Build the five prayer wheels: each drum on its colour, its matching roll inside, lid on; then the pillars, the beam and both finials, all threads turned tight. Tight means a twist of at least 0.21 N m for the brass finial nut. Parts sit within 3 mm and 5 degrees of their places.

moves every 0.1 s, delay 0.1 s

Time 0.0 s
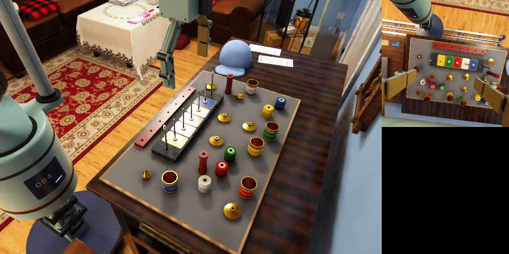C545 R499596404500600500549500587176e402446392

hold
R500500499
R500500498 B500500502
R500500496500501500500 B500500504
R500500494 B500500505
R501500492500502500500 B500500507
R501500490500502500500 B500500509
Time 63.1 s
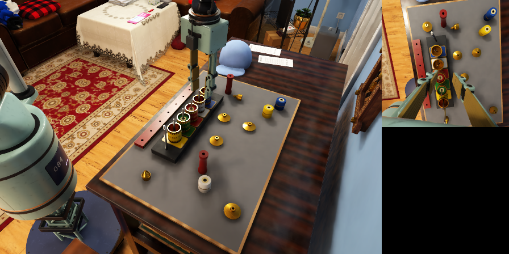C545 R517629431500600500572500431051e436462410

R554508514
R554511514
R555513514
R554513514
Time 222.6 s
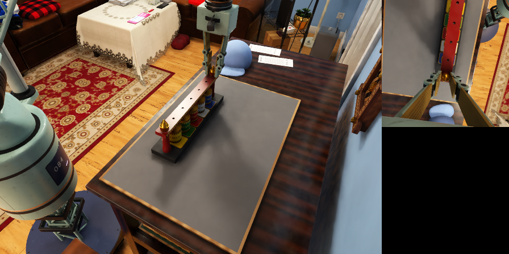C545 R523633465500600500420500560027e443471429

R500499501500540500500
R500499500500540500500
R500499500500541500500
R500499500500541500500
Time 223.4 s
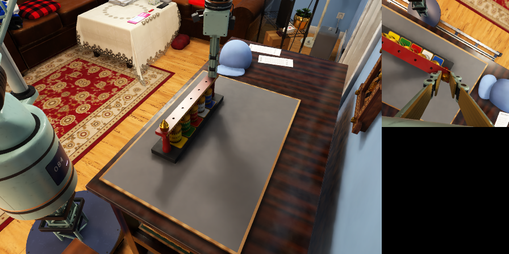C545 R523633465500600500537500593027e442470429

R500499500500541500500
R500499500500540500500
R500499500500540500500
R500499500500541500500
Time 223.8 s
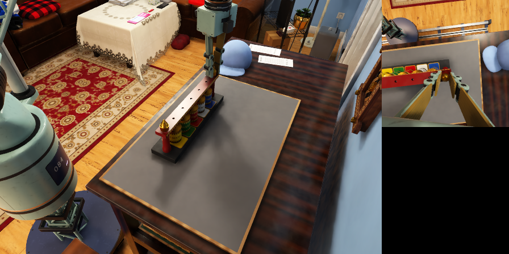C545 R523633465500600500579500561027e442470429

R500499500500541500500
R500499500500540500500
R500499500500540500500
R500499500500541500500
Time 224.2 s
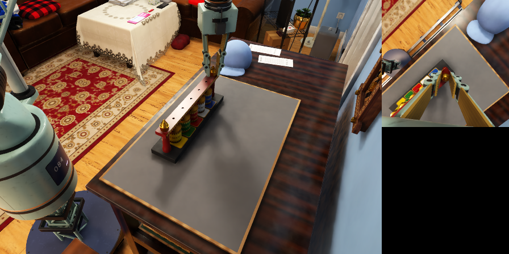C545 R523633465500600500600500496027e442470429

R500499500500541500500
R500499500500541500500
R500499500500541500500
R500499500500540500500
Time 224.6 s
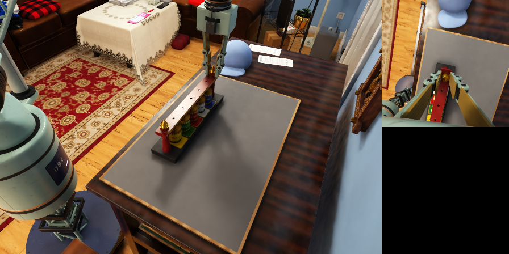C545 R524633465500600500583500445027e442471429

R500499500500535500510
R500499500500519500509
R500499500500500500500
R500499500500479500500
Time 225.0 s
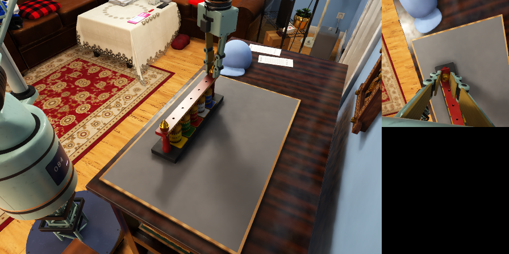C545 R524633465500600500567500425036e442470429

R500500500500465500500
R500500500500460500500
R499500500500460500500
R500500500500460500500
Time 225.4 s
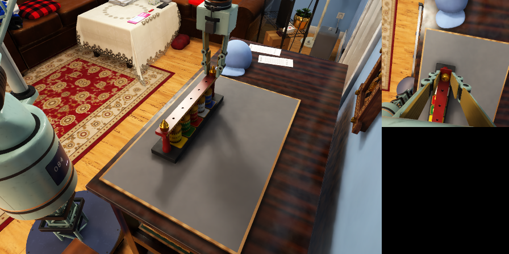C545 R523633465500600500595500468036e442470429

R500500500500460500500
R500500500500461501500
R500500500500461500500
R500500500500460500500
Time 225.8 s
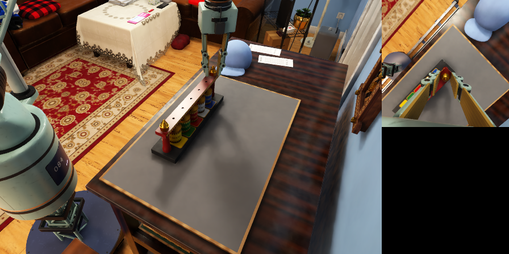C545 R524633465500600500594500535036e442470429

R499500500500460500500
R500500500500460500500
R500500500500460500500
R500500500500459500500
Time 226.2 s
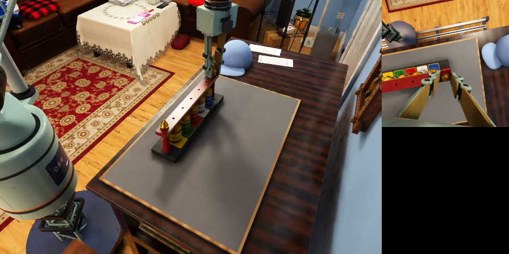C545 R523633465500600500563500578036e442470429

R501500500500459500500
R500500500500459500500
R500500500500459500500
R500500500500459500500
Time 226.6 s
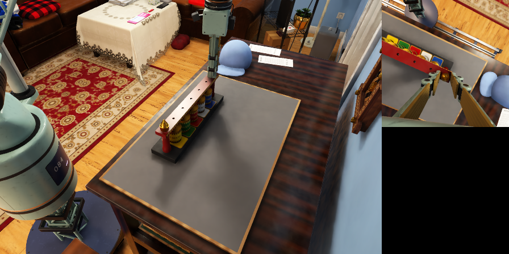C545 R523633465500600500498500600036e442470429

R500500500500459500500
R500500500500459500500
R500500500500459500500
R500500500500459500500
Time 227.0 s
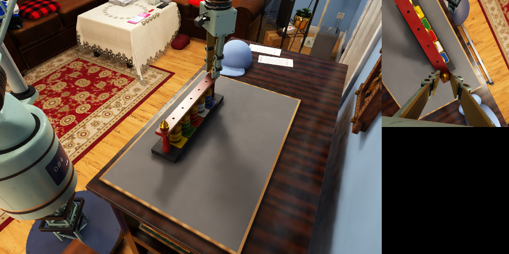C545 R523633465500600500440500580036e442471429

R500500500500459500500
R500500500500458500500
R500500500500458500500
R500500500500459500500
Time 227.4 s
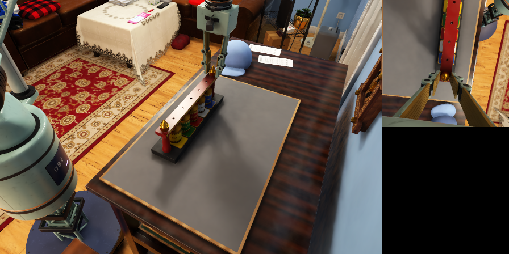C545 R523633465499600500407499536036e443471429

R500500500500459499500
R500500500500459499500
R500500500500459500500
R500500500500459500500
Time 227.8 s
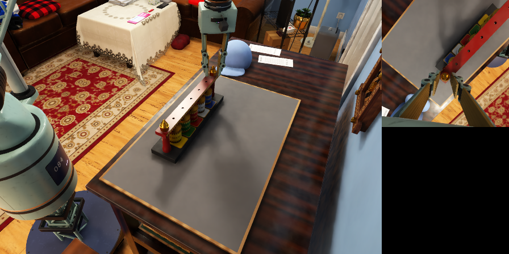C545 R523633465500600500406500467036e442470429

R500500500500459500500
R500499500500459500500
R501500500500459500500
R500501500500460500500
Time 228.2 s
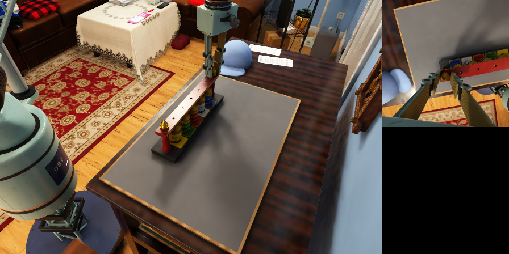C545 R524633465500600500442500418036e442470429

R500500500500463500482
R500500500500475500500
R500500500500489500500
hold
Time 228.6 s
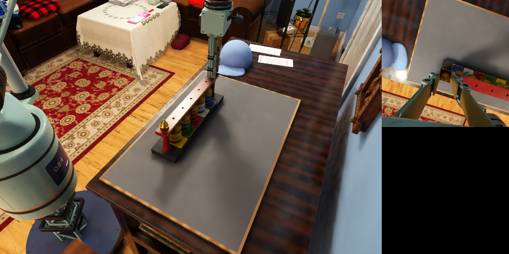C545 R523633465500600500470500405028e442470429

hold
hold
hold
R500500500500517500500
R500500500500534500500
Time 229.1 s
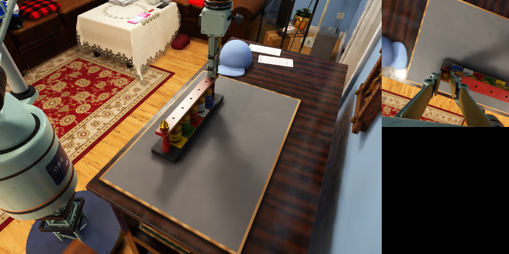C545 R523633465500600500467500406027e442470429

R500500500500540500500
R500500500500540500500
R500500500500540500500
R500500500500540500500
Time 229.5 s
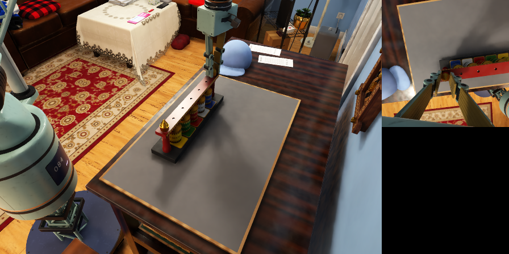C545 R523633465500600500415500447027e442470429

R500500500500540500500
R500500500500539500500
R500500500500540500500
R500500500500540500500
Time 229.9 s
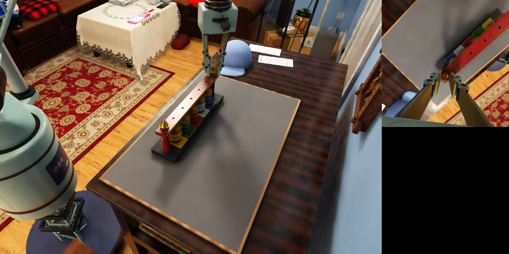C545 R523633465500600500400500497027e442470429

R500500500500540500500
R500500500500540500500
R500500500500540500500
R500500500500540500500
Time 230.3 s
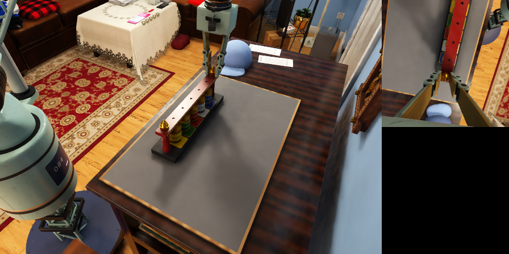C545 R524633465500600500421500561027e442471429

R500500500500540500500
R500499500500539500500
R500499500500540500500
R500499500500540500500
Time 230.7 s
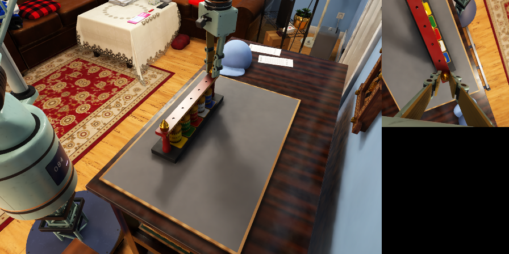C545 R524633465500600500462500592027e442471429

R500499500500540500500
R500499500500540500500
R500499500500540500500
R500499500500540500500
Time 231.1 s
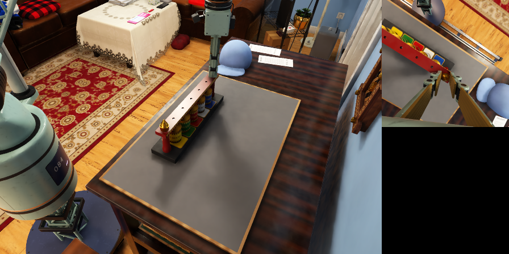C545 R524633465500600500522500598027e442471429

R500499500500540500500
R500499500500540500500
R500499500500540500500
R500499500500539500500
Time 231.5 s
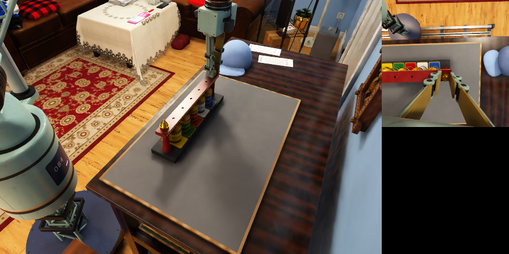C545 R524633465500600500579500562027e442471429

R500499500500539500500
R500499500500540500500
R500499500500540500500
R500499500500540500500
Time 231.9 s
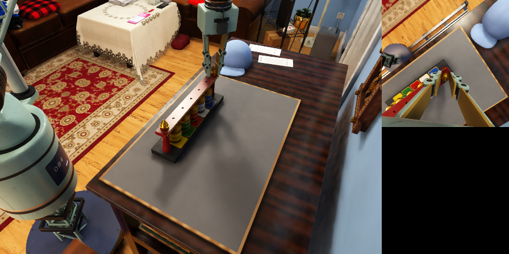C545 R524633465500600500599500514027e442471429

R500499500500540500500
R500499500500540500500
R500499500500540500500
R500499500500540500500
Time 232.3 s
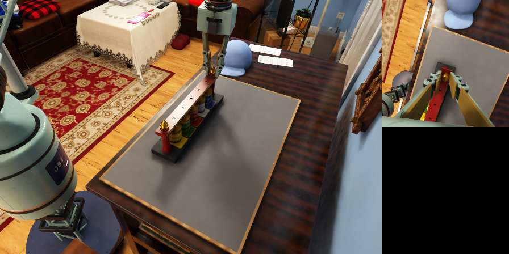C545 R523633465500600500589500455027e442471429

R500499500500538500510
R500499500500524500509
R500499500500506500500
R500499500500484500500
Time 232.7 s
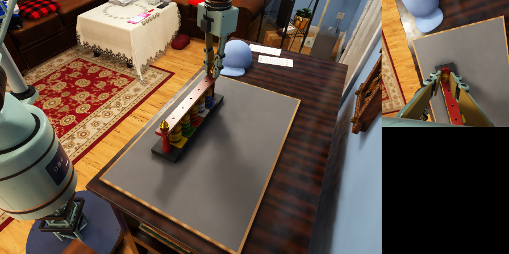C545 R524633465500600500562500422037e442470429

R500500500500468500500
R500500500500461500500
R500501500500459500500
R500500500500460500500
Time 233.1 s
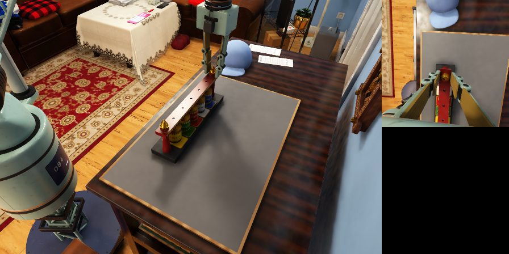C545 R524633465500600500594500465036e442470429

R500500500500460500500
R500500500500460500500
R500500500500460500500
R500500500500460500500
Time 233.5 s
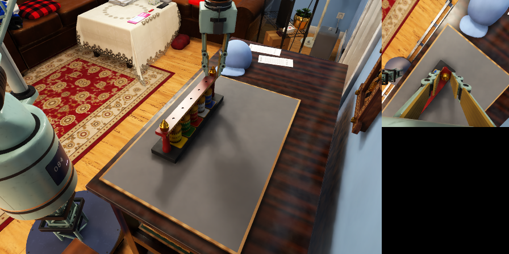C545 R524633465500600500599500517036e442470429

R500500500500460500500
R500500500500460500500
R500500500500460500500
R500500500500460500500
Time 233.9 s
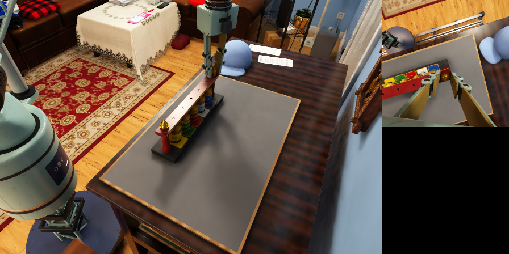C545 R524633465500600500571500570036e442470429

R500500500500460500500
R500500500500460500500
R500500500500460500500
R500500500500460500500
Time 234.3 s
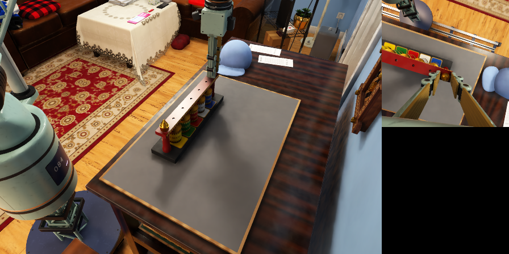C545 R523633465500600500518500598036e442470429

R500500500500461500500
R500500500500460500500
R500500500500460500500
R500500500500460500500
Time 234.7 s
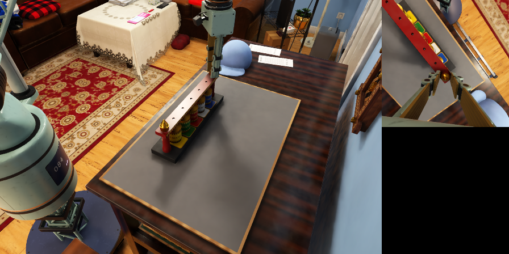C545 R523633465500600500452500588036e442471429

R500500500500460500500
R500500500500460500500
R500500500500461500500
R500500500500461500500
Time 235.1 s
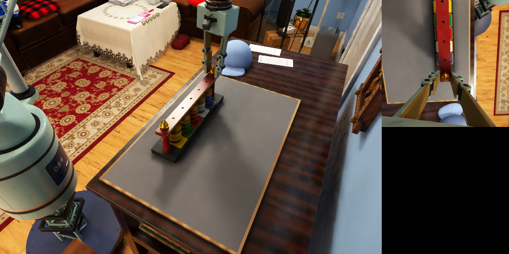C545 R523633465500600500411500545036e443471429

R500500500500460500500
R500500500500460500500
R500500500500460499500
R500500500500460499500
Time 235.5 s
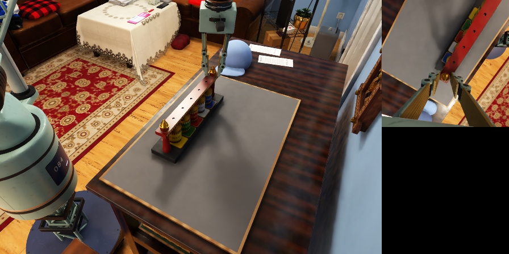C545 R524633465500600500401500486036e442470429

R500500500500460500500
R500500500500460500500
R500500500500460500500
R500500500500460500500
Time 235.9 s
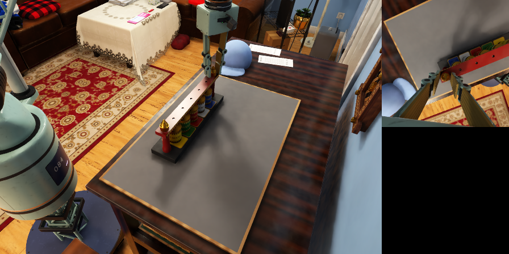C545 R524633465500600500422500437036e442470429

R500500500500460500500
R500500500500461500500
R500499500500461500500
R500500500500460500500
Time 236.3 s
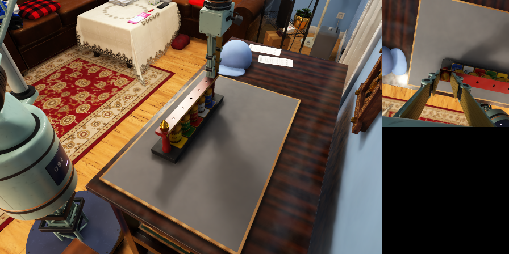C545 R523633465500600500479500402036e442470429

R500501500500464500482
R500500500500478500500
R500500500500491500500
hold
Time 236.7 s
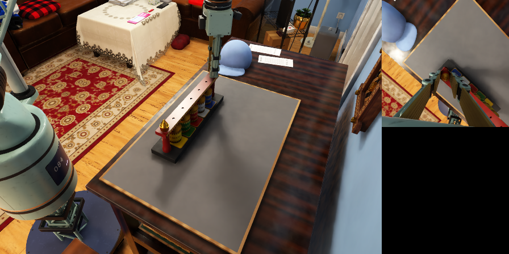C545 R524633465500600500514500401028e442470429

hold
hold
hold
R500500500500517500500
R500500500500534500500
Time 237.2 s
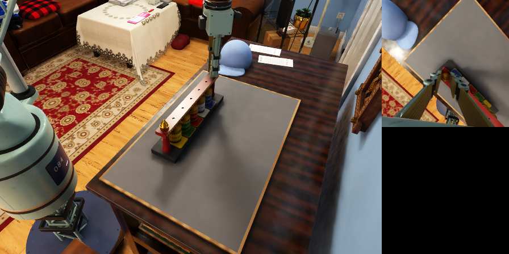C545 R524633465500600500512500401027e442470429

R500500500500541500500
R500500500500540500500
R500500500500540500500
R500500500500540500500
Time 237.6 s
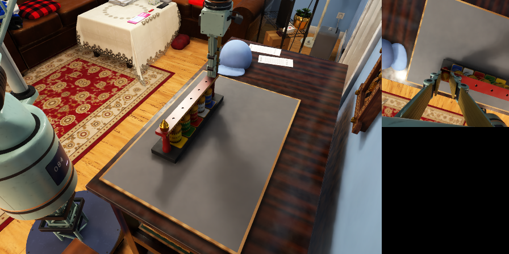C545 R524633465500600500447500415027e442470429

R500500500500540500500
R500500500500540500500
R500500500500541500500
R500500500500541500500
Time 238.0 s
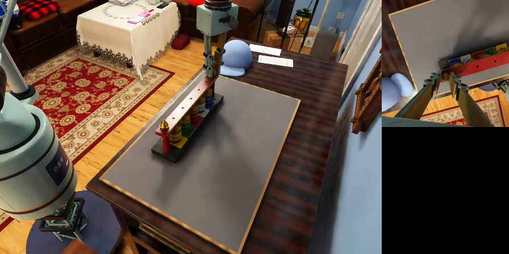C545 R523633465500600500411500454027e442471429

R500500500500540500500
R500499500500540500500
R500499500500540500500
R500499500500540500500
